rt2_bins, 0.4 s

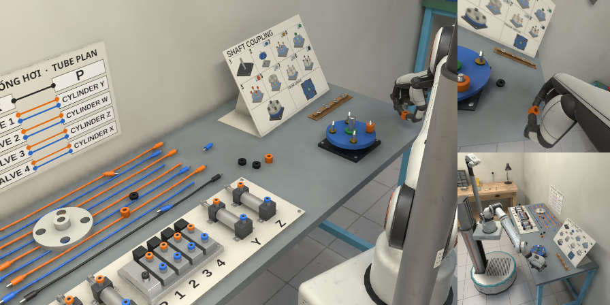R 587 -545 38, 1 0 -100, 99 -17 1, 7, tips 25 45 154, 25 84 156, 9 63 90, -14 59 80, -31 59 73. Base. Camera -376 625 880, 73 -39 -56, -50 -87 -4

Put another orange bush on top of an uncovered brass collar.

0 144 178 161 128 128 183 255 128 128 128 128 128 128 128 128 128 128 128 128 128 128 128 128 128 128
